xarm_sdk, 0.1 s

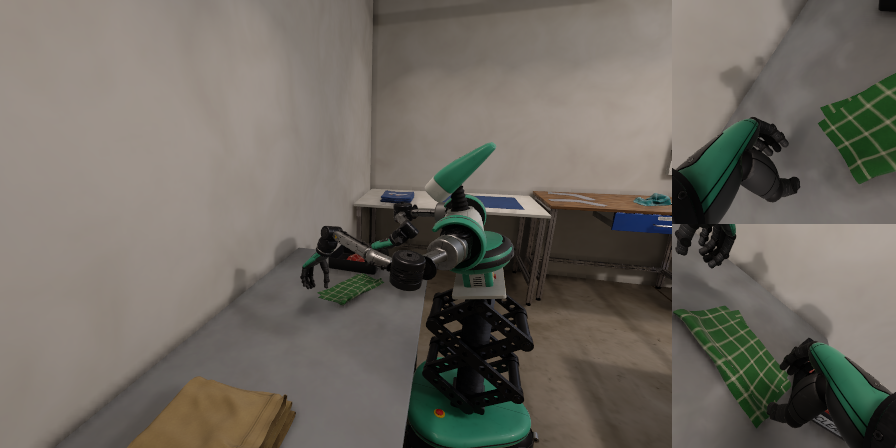R 405 75 89, 17 1 -99, 98 4 17, 52, tips 15 13 124, 21 81 125, 4 81 125, -13 81 122, -27 84 110. L 543 354 100, -21 15 -97, -96 14 23, 48, tips 15 -16 125, 21 -79 126, 4 -79 125, -13 -79 122, -27 -82 110. Base. Camera 23 1377 681, 38 -88 -29, -92 -40 -1
right.set_servo_cartesian([405.0, 75.0, 88.9, 170.2, -0.2, 92.1])
right.set_gripper_position(464)
right.move_thumb(15.2, 13.4, 124.4)
right.move_index(21.2, 80.7, 125.2)
right.move_middle(4.0, 80.8, 125.4)
right.move_ring(-12.5, 81.0, 122.0)
right.move_little(-27.4, 84.2, 109.5)
left.set_servo_cartesian([543.0, 354.2, 100.0, 166.8, 6.4, -99.9])
left.set_gripper_position(425)
left.move_thumb(14.6, -15.7, 124.7)
left.move_index(21.0, -78.8, 125.9)
left.move_middle(4.1, -78.6, 125.3)
left.move_ring(-12.7, -79.0, 121.9)
left.move_little(-27.4, -82.2, 110.0)
base.move(0.0, 0.0, 0.0)

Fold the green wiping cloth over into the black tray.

right.set_servo_cartesian([406.8, 79.4, 91.4, 171.2, -0.3, 97.6])
right.set_gripper_position(735)
right.move_thumb(15.2, -4.6, 124.4)
right.move_index(21.2, 98.7, 125.2)
right.move_middle(4.0, 98.8, 125.4)
right.move_ring(-12.5, 98.0, 121.0)
right.move_little(-27.4, 96.2, 106.5)
left.set_servo_cartesian([545.3, 338.4, 102.5, 167.7, 5.1, -108.8])
left.set_gripper_position(704)
left.move_thumb(14.6, 3.3, 124.7)
left.move_index(21.0, -96.8, 125.9)
left.move_middle(4.1, -96.6, 125.3)
left.move_ring(-12.7, -96.0, 121.9)
left.move_little(-27.4, -95.2, 107.0)
base.move(0.0, -0.1, 0.0)
